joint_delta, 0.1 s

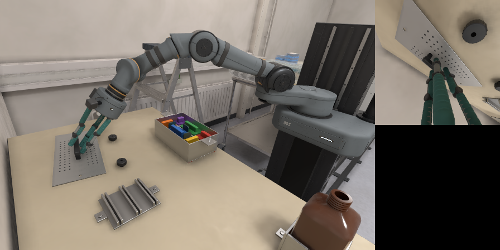R joints 43 -11 64 56 21 31 39, 768 -410 30, 60 -12 -79, -77 16 -62, 32. Torso joints 656. Base. Camera 876 233 409, -60 -66 -45, -76 64 7

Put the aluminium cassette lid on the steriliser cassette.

R501499487511499501501468 B500500500
